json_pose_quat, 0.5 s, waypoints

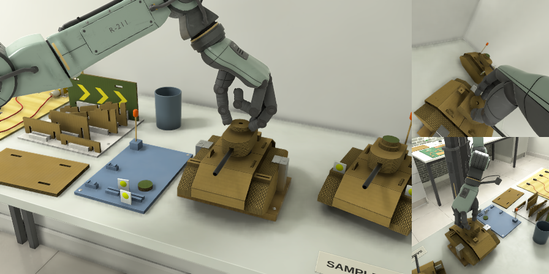R 354 -624 1008, 3 1 -100, -19 -98 -1, 33, tips 19 27 149, 31 79 151, 8 80 150, -13 50 74. Camera -388 -559 1354, 88 1 -47, 2 -100 2
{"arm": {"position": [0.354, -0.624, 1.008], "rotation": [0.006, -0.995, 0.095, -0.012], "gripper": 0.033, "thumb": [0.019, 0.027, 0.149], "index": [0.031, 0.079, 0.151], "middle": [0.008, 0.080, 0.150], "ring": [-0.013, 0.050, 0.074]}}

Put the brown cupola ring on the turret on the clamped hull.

{"arm": {"position": [0.354, -0.624, 0.998], "rotation": [0.005, -0.995, 0.095, -0.012], "thumb": [0.019, 0.026, 0.150], "ring": [-0.013, 0.049, 0.075]}}
